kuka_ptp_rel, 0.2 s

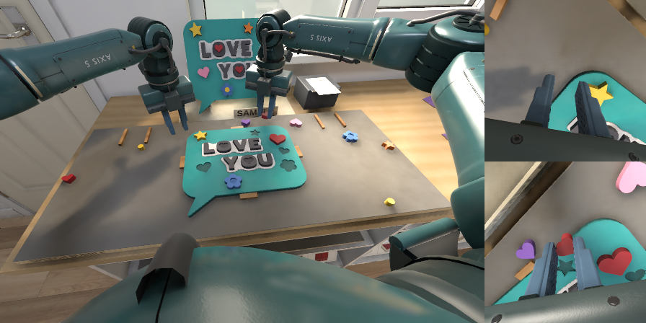R joints 101 37 -101 77 -81 87 -101, 552 -224 67, 0 0 -100, -64 -77 0, 19. L joints 96 9 -94 63 -83 90 -111, 551 25 69, 1 0 -100, 25 -97 0, 25. Torso joints 264. Base. Head -16 48. Camera 105 -23 391, 64 -19 -74, -28 -96 0

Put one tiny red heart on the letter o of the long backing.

R: PTP_REL {A1 0.38, A2 -2.66, A3 0.28, A4 5.13, A5 0.39, A6 -0.60, A7 12.31}
R: GRIP(13.1)
L: PTP_REL {A1 1.18, A2 7.65, A3 -1.31, A4 5.11, A5 0.98, A6 -0.30, A7 -6.86}
L: GRIP(21.7)
